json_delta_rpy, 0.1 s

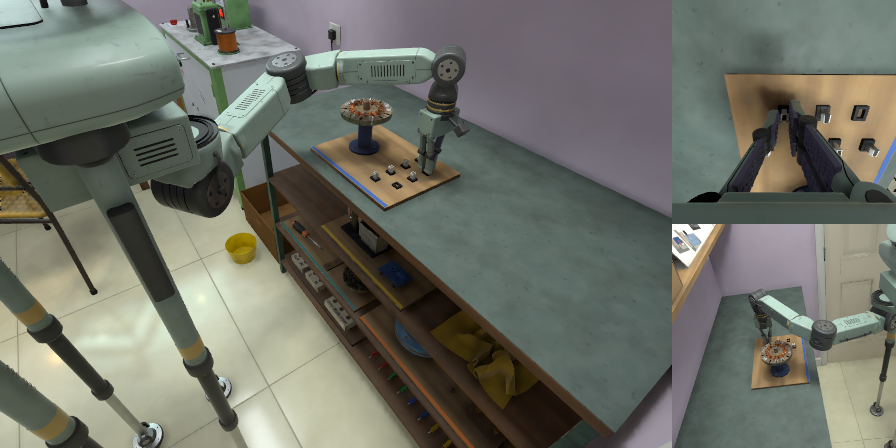R 778 -110 42, 0 0 -100, -100 6 0, 12. Base. Camera 103 -601 545, 45 59 -67, 80 -60 0

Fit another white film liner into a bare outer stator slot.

{"arm": {"position": {"x": -0.1, "y": 0.0, "z": 7.0}, "grip": 0.08}}
